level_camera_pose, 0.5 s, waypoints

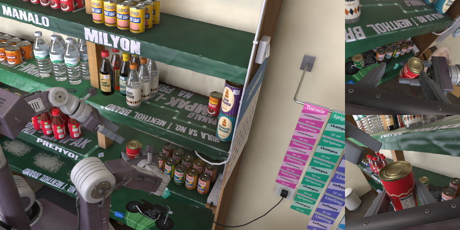R -108 845 903, -41 34 85, 90 0 43, 53. L -161 754 909, 71 69 17, 36 -15 -92, 79. Camera 1098, 4 58 81, 100 -6 0
R473711476459534585590500543053 L460689477571569517536485408079

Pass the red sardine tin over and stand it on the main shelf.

R477695474461533586591500541042 L454711493561571535559488420079
